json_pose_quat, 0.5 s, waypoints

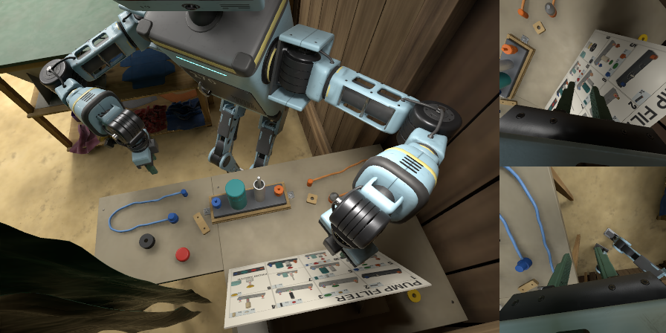R 399 -101 85, 1 0 -100, -72 -70 -1, 44. L 404 519 234, -6 5 -100, 47 88 1, 30. Base. Camera 617 448 889, -40 -28 -87, -49 87 -6
{"right": {"position": [0.399, -0.101, 0.085], "rotation": [0.001, -0.921, 0.390, -0.006], "gripper": 0.044}, "left": {"position": [0.404, 0.519, 0.234], "rotation": [0.035, -0.243, -0.969, -0.015], "gripper": 0.030}, "base": [0.000, 0.000, 0.000]}

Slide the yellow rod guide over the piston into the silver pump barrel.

{"left": {"position": [0.376, 0.578, 0.233], "rotation": [0.048, 0.239, -0.970, 0.005], "gripper": 0.040}}
